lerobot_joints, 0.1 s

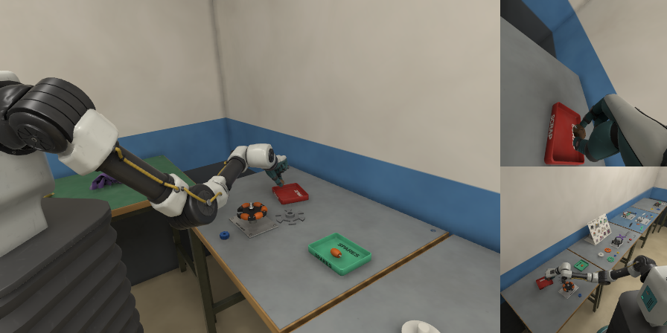R joints 28 23 70 16 -44 -18, 632 -451 84, 30 -29 -91, 95 13 28, 8, tips 15 31 124, 15 63 126, 7 45 63, -10 42 56, -22 41 51. Torso joints 433. Base. Camera -395 -622 526, 91 25 -34, 23 -97 -9
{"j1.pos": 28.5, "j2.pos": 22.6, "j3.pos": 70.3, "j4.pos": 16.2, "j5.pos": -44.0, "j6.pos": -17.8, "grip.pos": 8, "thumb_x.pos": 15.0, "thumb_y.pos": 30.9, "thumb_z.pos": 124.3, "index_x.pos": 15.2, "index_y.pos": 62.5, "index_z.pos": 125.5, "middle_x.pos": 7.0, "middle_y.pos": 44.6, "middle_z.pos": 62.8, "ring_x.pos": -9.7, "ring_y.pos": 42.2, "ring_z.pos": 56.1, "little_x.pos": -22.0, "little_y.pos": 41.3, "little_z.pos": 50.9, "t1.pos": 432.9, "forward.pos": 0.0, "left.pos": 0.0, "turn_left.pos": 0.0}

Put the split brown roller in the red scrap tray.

{"j1.pos": 34.5, "j2.pos": 22.3, "j3.pos": 58.9, "j4.pos": 16.9, "j5.pos": -39.1, "j6.pos": -8.2, "grip.pos": 0, "thumb_x.pos": 16.0, "thumb_y.pos": 42.4, "thumb_z.pos": 121.1, "index_x.pos": 17.1, "index_y.pos": 50.0, "index_z.pos": 121.6, "middle_x.pos": 6.9, "middle_y.pos": 44.2, "middle_z.pos": 63.1, "ring_x.pos": -9.8, "ring_y.pos": 42.3, "ring_z.pos": 56.0, "little_x.pos": -21.4, "little_y.pos": 40.5, "little_z.pos": 51.4, "t1.pos": 432.9, "forward.pos": 0.0, "left.pos": 0.3, "turn_left.pos": 0.0}
